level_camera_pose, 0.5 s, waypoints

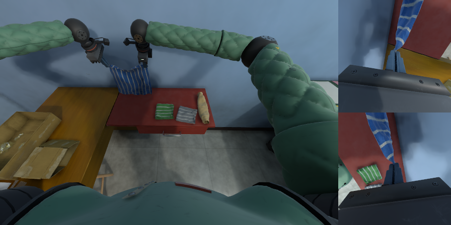R -145 369 657, -10 93 34, 1 -34 94, 2. L -381 368 659, 10 94 34, -1 34 -94, 2. Base. Head 0 52. Camera 1433, 0 79 61, 100 0 0
R464592414490593534501466594002 L405592415510594534499534406002 B500500500 E500500

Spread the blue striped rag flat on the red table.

R465592414489594533501466594001 L403592415510594533499533406000 E501500
